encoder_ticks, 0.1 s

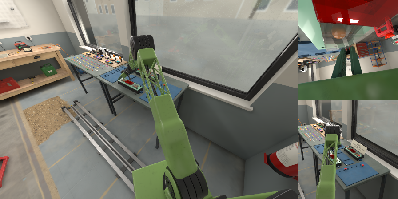R joints -4 52 79 71 46 66, 1083 232 883, 31 70 -64, -91 41 0, 12. Torso joints 546. Base. Head -16 42. Camera 20 172 1474, 71 -20 -67, -28 -96 0
2005,2645,2952,2855,2572,2802,12,546,0,0,2048,1866,2527

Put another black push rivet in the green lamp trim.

2005,2648,2952,2858,2571,2798,3,546,0,0,2048,1865,2527
